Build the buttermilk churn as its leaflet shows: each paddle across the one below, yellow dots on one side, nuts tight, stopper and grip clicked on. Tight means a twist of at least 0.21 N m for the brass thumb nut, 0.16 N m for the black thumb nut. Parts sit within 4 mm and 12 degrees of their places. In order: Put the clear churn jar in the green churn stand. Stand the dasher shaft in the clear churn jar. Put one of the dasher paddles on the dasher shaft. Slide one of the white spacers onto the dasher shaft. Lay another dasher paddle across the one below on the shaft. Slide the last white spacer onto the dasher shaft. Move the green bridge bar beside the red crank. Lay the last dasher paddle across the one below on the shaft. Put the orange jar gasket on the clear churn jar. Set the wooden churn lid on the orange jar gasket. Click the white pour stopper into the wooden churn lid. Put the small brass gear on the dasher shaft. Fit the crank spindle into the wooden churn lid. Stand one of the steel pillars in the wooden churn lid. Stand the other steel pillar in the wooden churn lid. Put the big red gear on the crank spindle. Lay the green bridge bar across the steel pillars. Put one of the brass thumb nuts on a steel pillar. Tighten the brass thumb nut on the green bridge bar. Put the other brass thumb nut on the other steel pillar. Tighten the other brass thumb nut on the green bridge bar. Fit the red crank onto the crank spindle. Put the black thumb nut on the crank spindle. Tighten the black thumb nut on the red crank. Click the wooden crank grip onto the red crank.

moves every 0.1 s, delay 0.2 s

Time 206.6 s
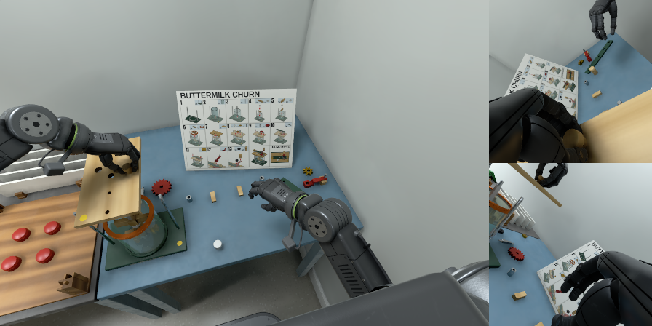C552 R510635326471591530437458565025t512520604i520559606m505558606r492534555l482533550e574624236 L429614337501600500413500451011t513475604i519450605m505452605r491464547l482465543e381565258

hold
hold
hold
hold
L498498498500489500500
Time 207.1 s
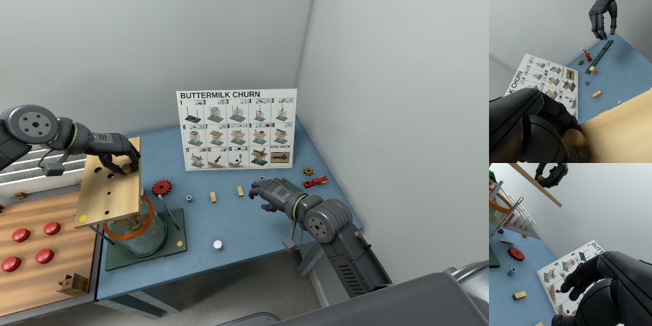C551 R510635326471591530437458565025t512520604i520559606m505558606r492534555l482533550e574624236 L429614337500600500413501451011t513475604i519450605m505452605r491464547l482465543e381565259

L496497496500477500500
L494496494499468500500
L494495494499466500500
L494495495499466500500
L493496496499466500500
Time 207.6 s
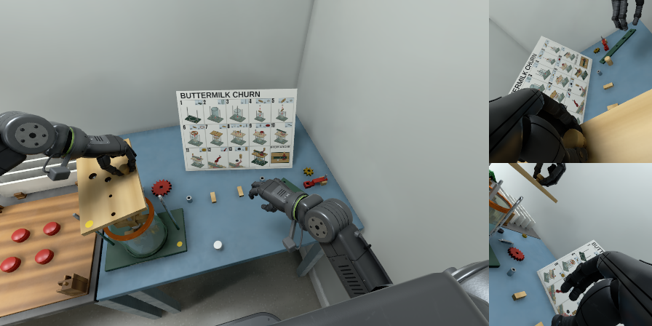C551 R510635326471591530437458565025t512520604i520559606m505558606r492534555l482533550e574624236 L428613335501600499431500427011t512475604i519450605m505452605r491464547l482465543e378564254

L493496496499465500500
L494496495499465500500
L494496495499465500500
L494496495499465500500e500498501
L493496495499465500500
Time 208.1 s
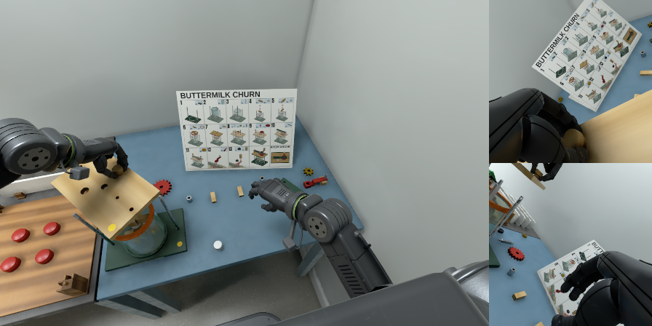C551 R510635326471591530437458565025t512520604i520559606m505558606r492534555l482533550e574624236 L424612334501600498475499403011t512475604i520450605m505452605r491464547l482465543e376563249

L494496495499465501500
L494497495499465501500
L494498495499465500500e505499513
L494502495499468500500e505492515
L495507496499472500500e505489516
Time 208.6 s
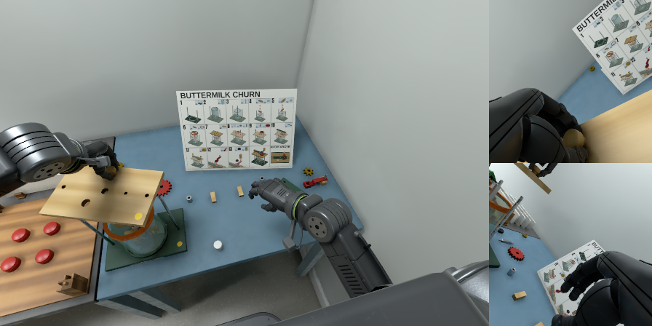C551 R510635326471591530437458565025t512520604i520559606m505558606r492534555l482533550e574624236 L421611332502600498520498402011t512475604i519450605m505452605r491464547l482465543e377563251

L497515497499481500500e505491514
L499521498499490500500e504496510
L500518498e503497507
hold
hold
